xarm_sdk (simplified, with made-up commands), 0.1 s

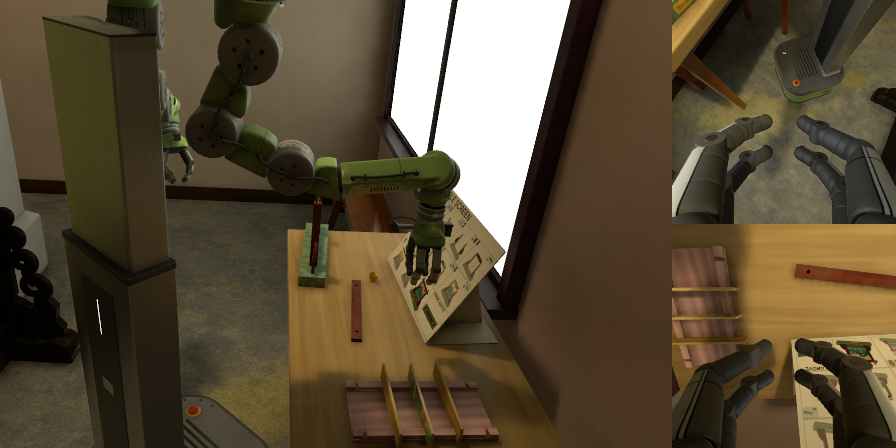R 347 -487 217, 0 0 -100, 69 73 0, 22, tips 18 -19 147, 18 19 147, -18 19 147, -18 -19 147. L 352 464 157, -17 -49 -85, -94 34 -1, 24, tips 19 20 146, 18 -20 147, -18 -20 146, -18 20 147. Base. Camera -624 -1000 842, 71 56 -43, 65 -75 8
right.set_servo_cartesian([346.8, -486.6, 217.0, -180.0, -0.1, 136.7])
right.set_gripper_position(149)
right.move_thumb(18.3, -19.1, 146.7)
right.move_index(18.4, 19.1, 146.6)
right.move_middle(-18.4, 18.8, 146.6)
right.move_ring(-18.4, -18.9, 146.5)
left.set_servo_cartesian([352.4, 463.5, 157.1, -179.6, -31.3, -110.2])
left.set_gripper_position(159)
left.move_thumb(18.7, 19.9, 146.4)
left.move_index(18.4, -19.7, 146.8)
left.move_middle(-18.4, -19.6, 146.4)
left.move_ring(-18.4, 19.6, 146.5)
base.move(0.0, 0.0, 0.0)

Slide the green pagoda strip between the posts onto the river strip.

right.set_servo_cartesian([329.1, -508.1, 203.7, -179.9, -0.1, 151.7])
right.set_gripper_position(150)
right.move_thumb(18.3, -18.6, 146.7)
right.move_index(18.4, 19.2, 146.6)
right.move_middle(-18.4, 18.9, 146.6)
right.move_ring(-18.4, -18.8, 146.5)
left.set_servo_cartesian([352.2, 463.6, 157.0, -179.7, -31.3, -110.1])
left.set_gripper_position(160)
left.move_thumb(19.0, 19.3, 146.8)
left.move_index(18.4, -19.8, 146.7)
left.move_middle(-18.4, -19.3, 146.2)
left.move_ring(-18.4, 19.9, 146.6)
base.move(0.1, 0.1, 0.0)
